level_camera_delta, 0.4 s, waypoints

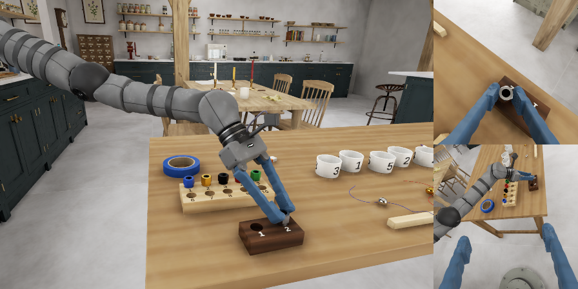R -351 -40 278, 55 66 51, 45 28 -85, 124. L 132 294 421, 52 70 -50, -69 0 -72, 23. Camera 348, 1 35 94, 100 -2 0

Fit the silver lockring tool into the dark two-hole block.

R500500500 L500491500499501500478
